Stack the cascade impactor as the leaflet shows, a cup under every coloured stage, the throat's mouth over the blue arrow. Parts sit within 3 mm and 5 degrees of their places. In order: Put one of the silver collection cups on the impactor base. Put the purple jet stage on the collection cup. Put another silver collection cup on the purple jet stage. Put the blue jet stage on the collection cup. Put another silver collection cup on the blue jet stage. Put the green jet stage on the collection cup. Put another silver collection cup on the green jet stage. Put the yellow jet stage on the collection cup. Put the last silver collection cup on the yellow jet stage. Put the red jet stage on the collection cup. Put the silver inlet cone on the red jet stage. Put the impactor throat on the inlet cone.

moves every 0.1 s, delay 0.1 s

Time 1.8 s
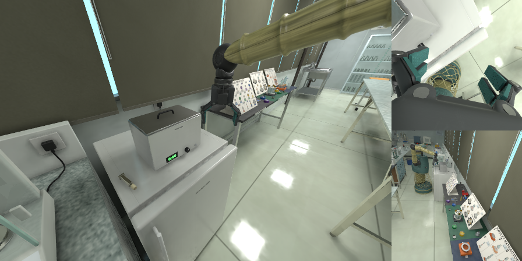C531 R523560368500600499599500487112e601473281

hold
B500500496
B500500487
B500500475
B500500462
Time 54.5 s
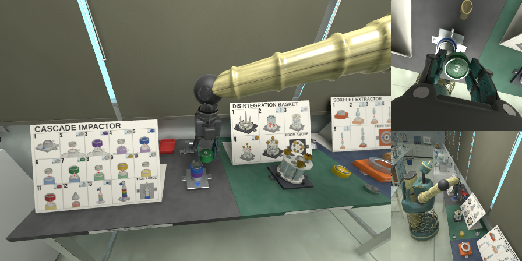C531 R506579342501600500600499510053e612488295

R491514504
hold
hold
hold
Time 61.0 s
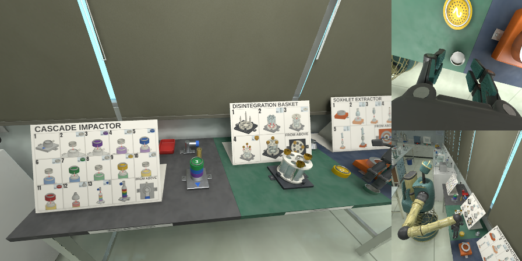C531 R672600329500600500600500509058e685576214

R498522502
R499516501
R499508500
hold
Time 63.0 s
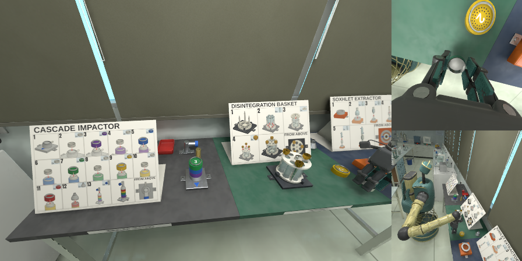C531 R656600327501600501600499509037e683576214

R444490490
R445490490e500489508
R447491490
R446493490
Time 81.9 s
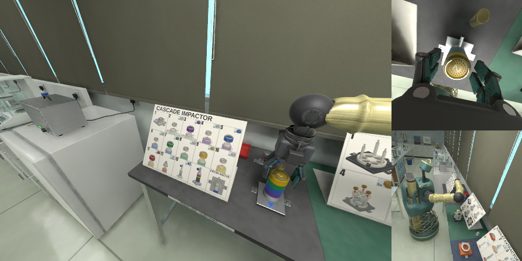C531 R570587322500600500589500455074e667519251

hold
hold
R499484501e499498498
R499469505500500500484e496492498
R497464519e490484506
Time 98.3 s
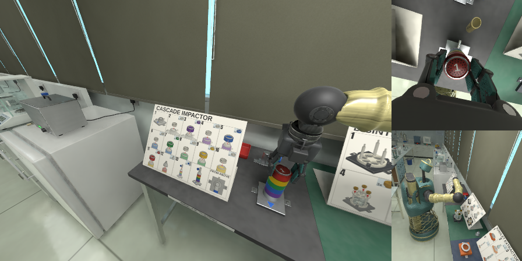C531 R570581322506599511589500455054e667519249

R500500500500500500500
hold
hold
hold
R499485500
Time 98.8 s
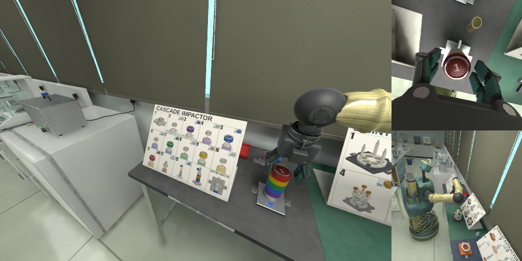C531 R570582322505599511589500455075e667519249

R499471500
R499464500e496490494
R499467500e496492496
R500480500
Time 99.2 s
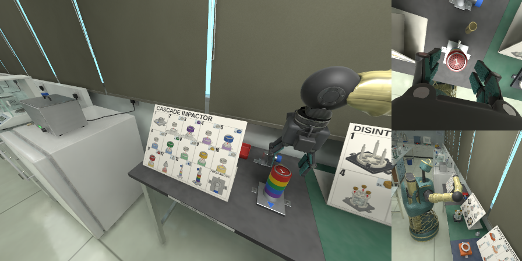C531 R570570322505599511589500455075e666516247

hold
hold
hold
hold
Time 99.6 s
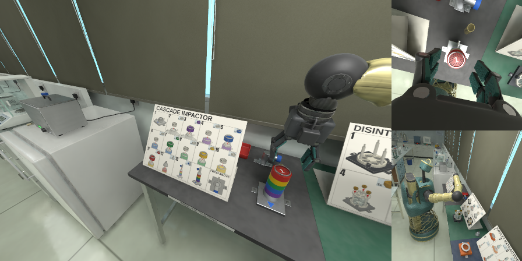C531 R570566322505599511589500455075e665515246

hold
R500500500 B500500493
B500500480
R501499499 B500500465
R501499498 B500500451
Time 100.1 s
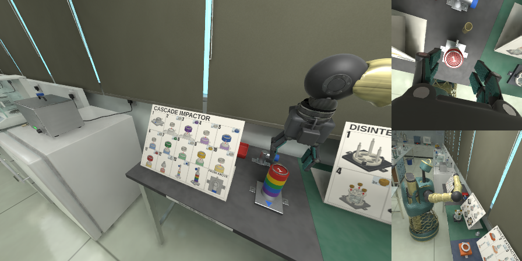C531 R570566322505599511589500455075e665515246

B500500441
R500500499 B500500433
B500500428
B500500427
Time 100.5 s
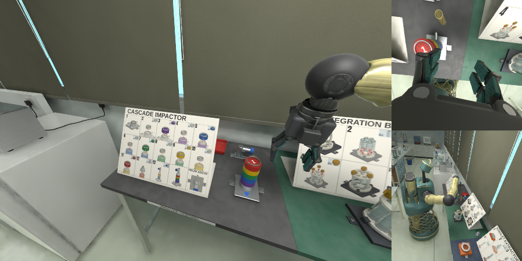C531 R570566322505599511589500455075e666515246

B500500429
B500500434
B500500442
B500500454
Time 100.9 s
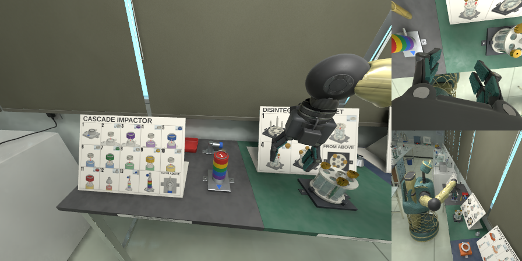C531 R570566322505599511589500455075e666515243

B500500467
B500500482
R498500501
hold
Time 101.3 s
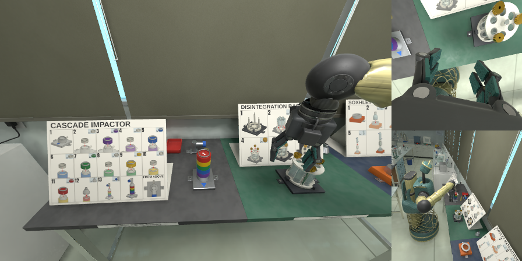C531 R570566322505599511589500455075e665515246

hold
hold
R513499507 B500500500
R528497514
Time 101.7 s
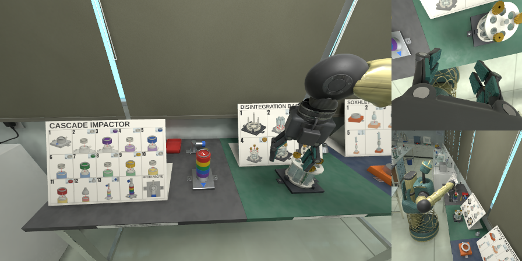C531 R570566322505599511589500455075e665515246

R541496519499500501500
R547495523e514525492
R549495525499500500500
R550495525499500499500
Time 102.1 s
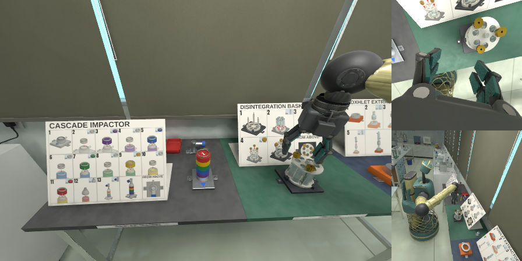C531 R585565330504599510590501456075e671523243

R550495525499499499500
R550495525
R550495525499500500500e505512500
R550495525e504511502
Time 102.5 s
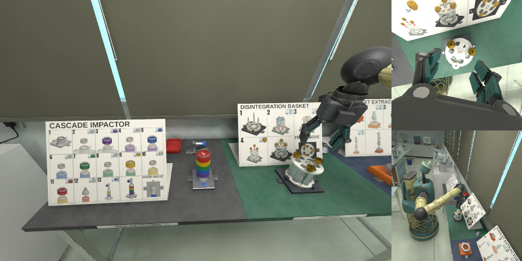C531 R607563341503600508590501456075e674530240

R550495525499500499500e502507503
R549495525e500503505
R549494525500499499500e500501506
R549495525499499499500e499499508
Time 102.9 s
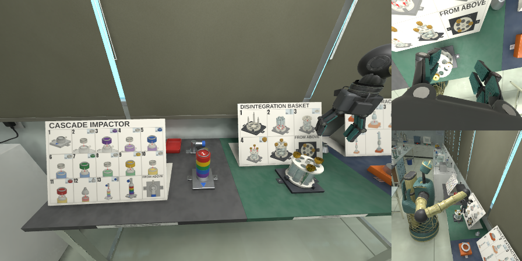C531 R629560351502600506590501457075e675533241

R549495525e497497511
R548495527499500499500e495496514
R547494529
R545494533500500500500
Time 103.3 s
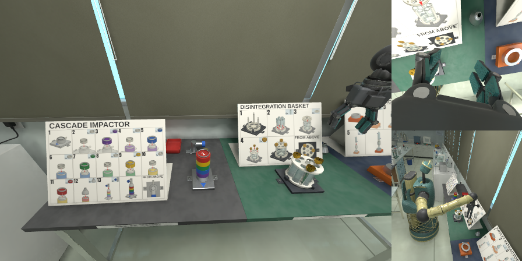C531 R650558362501600504591500457075e674532246

R539495538500500500500
R533497542500500499500e484489538
R524510542499499498500e485496539
R517527537
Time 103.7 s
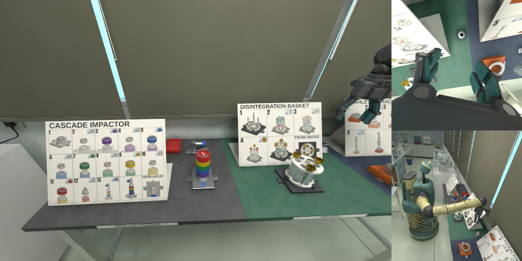C531 R667557378500600503591501458075e668528259

R510542526500500499500
R505551514500500500500
R501555505e509521501
R499554502e510522498
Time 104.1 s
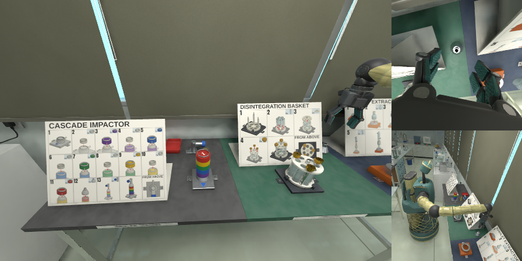C531 R673573389500600500591500458075e666531270

R499547500500500500500e508518498
R498535500e505513500
R498518500
hold
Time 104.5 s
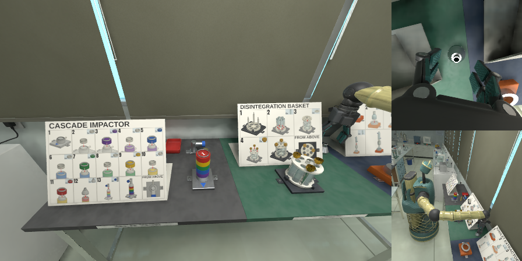C531 R673593390500600500591500458075e669539269

R499499499
hold
hold
hold
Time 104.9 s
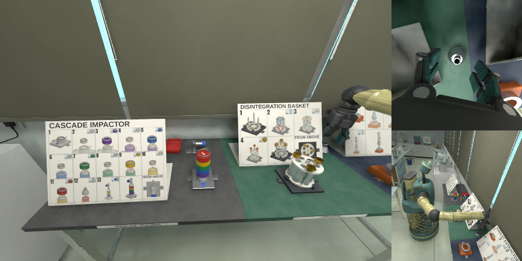C531 R673595390500600500591500458075e669539269

R500513501
R500527501
R501534501
R500530500
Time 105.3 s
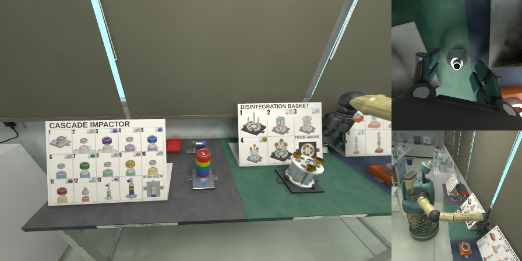C531 R673602390500600500591500458075e670541269

R499521500e503509501
R498512500e502506501
R499505500e501504500
hold
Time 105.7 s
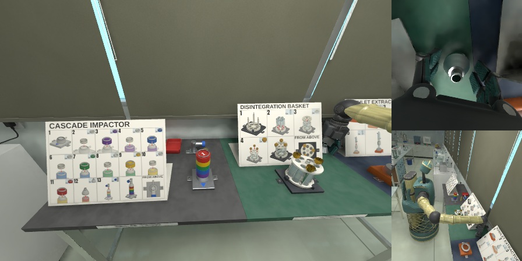C531 R673611390500600500591500458075e671544270

hold
R499499499500499500474
hold
hold
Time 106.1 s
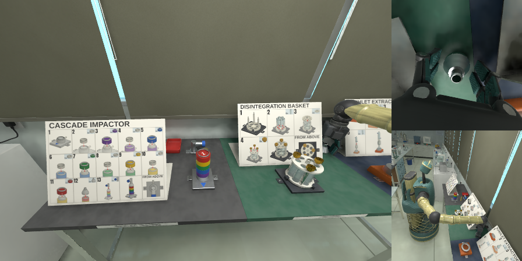C531 R673611390500600500591500459070e671545270

hold
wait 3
R499499500500500499490
hold
hold
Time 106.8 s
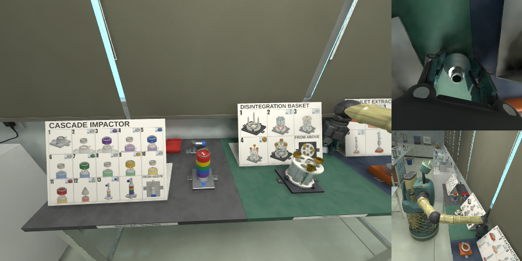C531 R673611390500600500591500459054e671544270

hold
hold
R500485500
R500468500500499500500
R498453500500498500500
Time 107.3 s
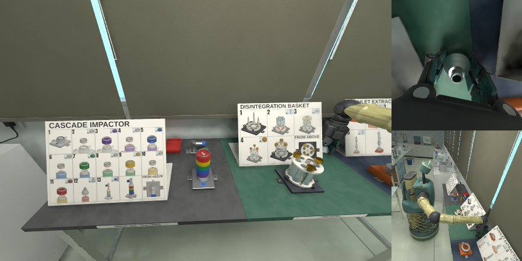C531 R673609390500600500591500459054e671544269

R498447500499497500500e494484502
R499444500499497500500e493484503
R500445500500497500500e492482503
R497445499500497500500e491481503
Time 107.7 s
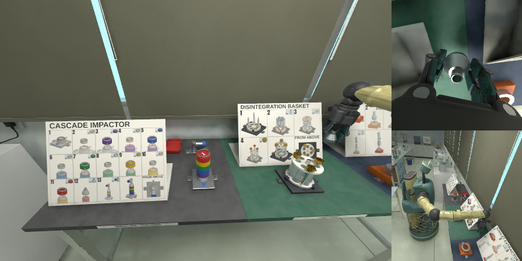C531 R673588390500600500593500463054e668537270

R494444497500497500500e491480502
R488448491499496499500e492480497
R481455483499496499500e497484490
R470469475500497500500e504492480
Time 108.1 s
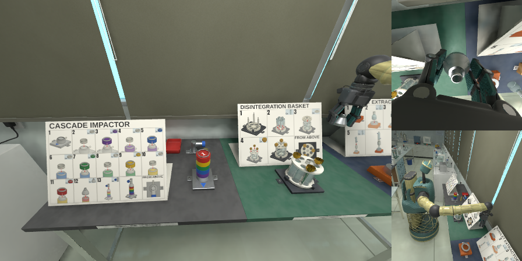C531 R671565388500600500595500468054e665529270

R462484469500497501500e509498474
R456495470499497501500e509501475
R452500473499496501500e507500481
R448502478499496501500e505501487
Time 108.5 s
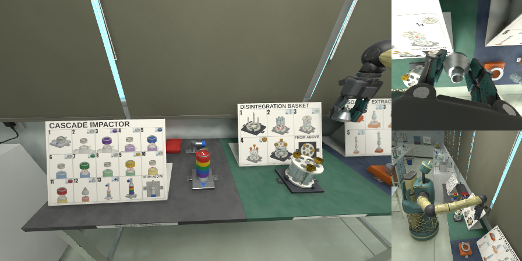C531 R656556377501600501596499472054e668526260

R447501481499497501500e502499493
R446501485499497501500e498495498
R444502488500497501500e496493501
R444502490500496501500e494492505
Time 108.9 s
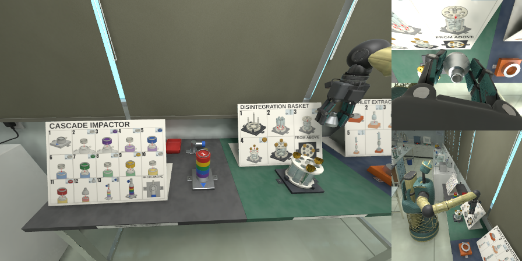C531 R634557368501600500597499477054e669526256

R444502490500496501500e493490507
R444502490500497501500e492489509
R444502489500497501500e490488511
R444502490499496501500e488487512
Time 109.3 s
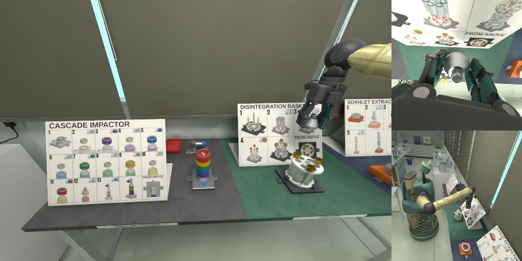C531 R611557363501600501598499482054e666521258

R444502490499496501500e486485514
R444502490500497501500e485485515
R444502490500497501500e484484516
R444502490500497501500e482484517
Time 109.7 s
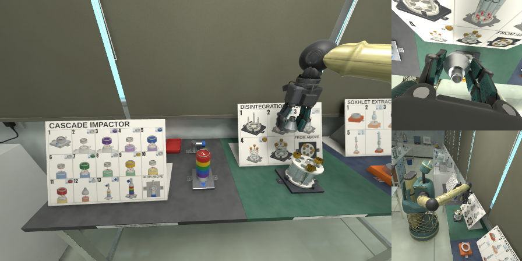C531 R587558359501600500599499487054e660514264

R444502490500497501500e480483518
R444503490500496501500e478483519
R444502490500496501500e476482520
R444502490500497501500e474482521
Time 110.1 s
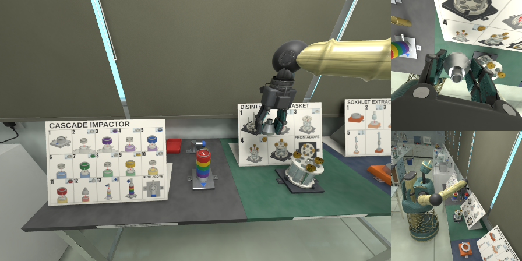C531 R564559354501600500600499492054e651506271

R444502490500497501500e472482521
R444502490499496501500e470483522
R444503490499496501500e469484522
R444503490500497501500e467484521
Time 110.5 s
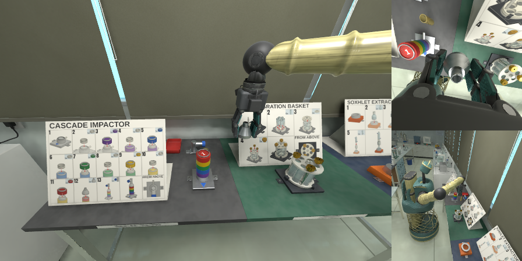C531 R541560350501600500600499497054e638498280

R444503489500497501500e465485521
R445505489500496501500e464486521
R448509491500497501500e465489521
R463517494500498501500
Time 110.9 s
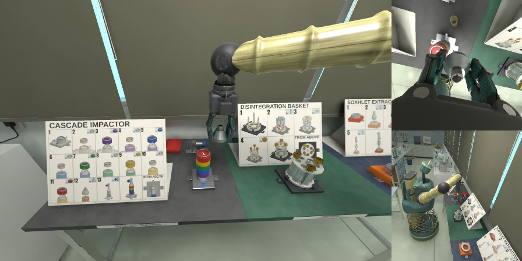C531 R517561345501600500600499503054e623491289

R479522497
R492516499500499502500
R498506499
hold
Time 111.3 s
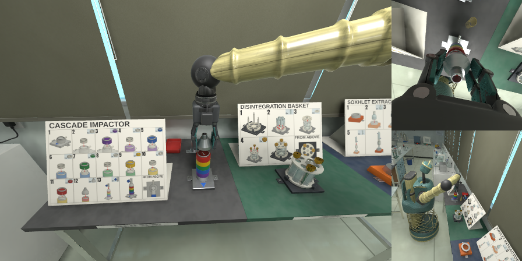C531 R507568343501600500600499505054e615490295

hold
R499507500
R498514500e499504507
R499516499e499505507
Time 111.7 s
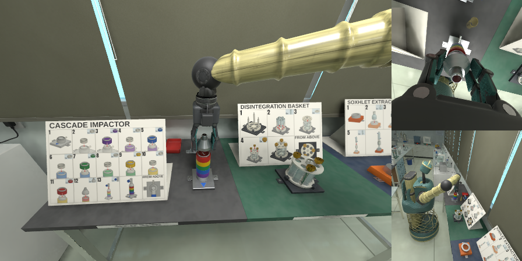C531 R507569343500600500600500505054e615490295

R499513500e500504505
R500509500
R500506500
R500505499
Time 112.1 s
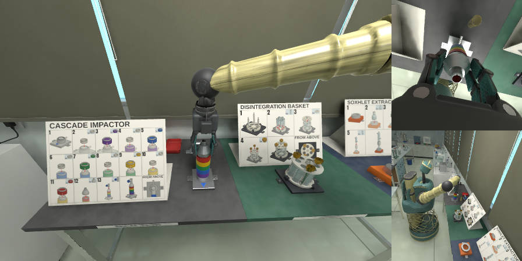C531 R506575343500600500600500505054e615492298

R499504499500500500520
R499502500
hold
hold
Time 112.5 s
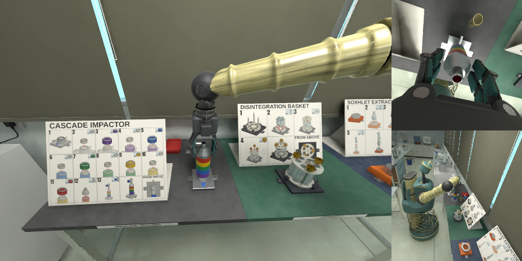C531 R506577343500600500600500505074e615492298

R500500500
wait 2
R500488500500497500500
R500477501500493500472e503499496
R499471502500488500500e504501498
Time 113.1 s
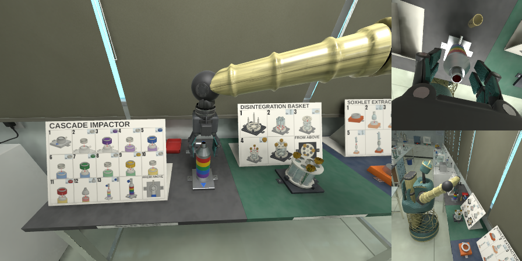C531 R506575343500600500600500507074e615492297

R499473506500484500500e503504502
R497475512501481500500e500505506
R496480517501481500500e497507510
R495488523500481500500e494510515
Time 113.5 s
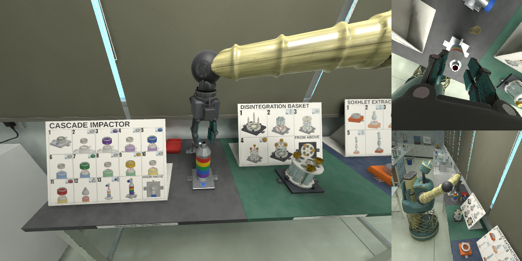C531 R506563346499600501596501529046e616493298

R495496527500481500500e493513519
R495502528501481500500e493515520
R494507527501481500500e493516520
R494510527501481500500e493517520
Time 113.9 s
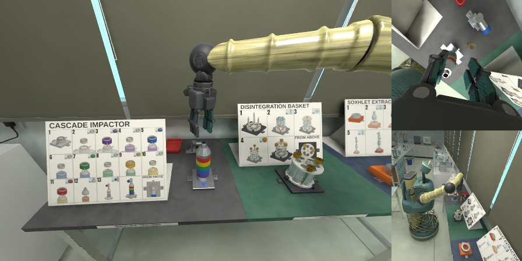C531 R504560357499600500584501555046e614499305

R495511527501481500500e493517520
R495512526501481500500
R495513525501481501500
R494514524501481501500
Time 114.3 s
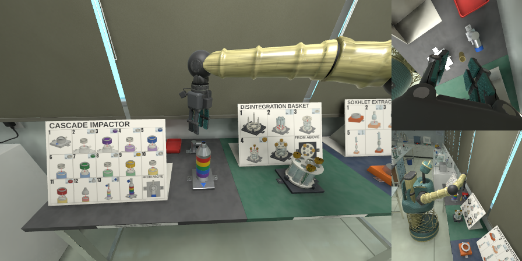C531 R501565368498600501565501576046e610506314

R495515524501482500500e493519518
R495517523501482500500e494521518
R495519522501481500500e494520516
R496521519501481501500e495519514
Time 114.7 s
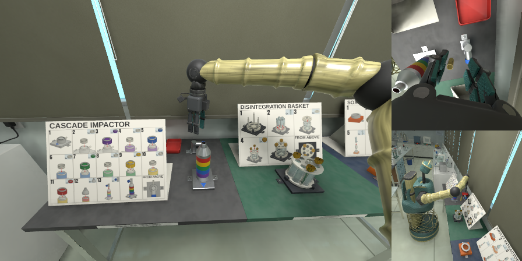C531 R499572379497600500541501591046e607514322

R496522517501481501500e497520513
R497525513501481500500e498521513
R497527510501482500500
R497527505501485500500
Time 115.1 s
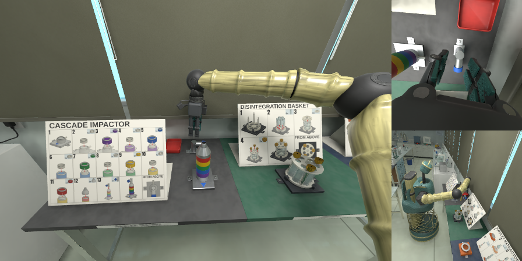C531 R498581386496600500513500599046e605523328

R498524502501488500500
R499514501
R500505500500498500500e502507502
Re502504501
